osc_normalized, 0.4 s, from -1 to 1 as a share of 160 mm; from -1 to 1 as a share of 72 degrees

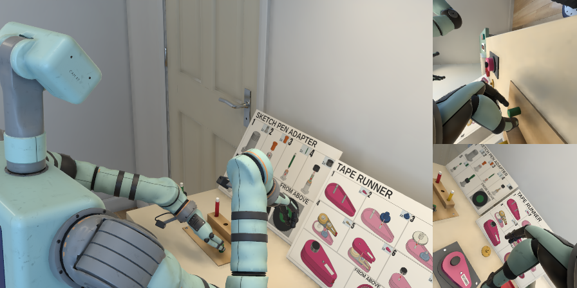R 499 -133 225, 0 0 -100, 100 0 0, 81, tips 13 -10 103, 18 89 104, 3 90 105. L 567 128 30, 65 -15 -74, 22 98 0, 15, tips 13 -20 105, 13 -59 106, 5 -36 63. Camera -273 -811 851, 61 69 -38, 75 -66 0

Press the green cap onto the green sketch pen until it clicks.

[0.000, 0.000, 0.000, 0.000, 0.000, 0.000, -1.00, 0.000, 0.000, 0.000, 0.000, 0.000, 0.000, 0.000, 0.000, 0.000, 0.036, -0.008, -0.040, 0.000, 0.000, 0.000, 0.63, 0.000, 0.000, 0.000, 0.000, 0.000, 0.000, 0.000, 0.000, 0.000]
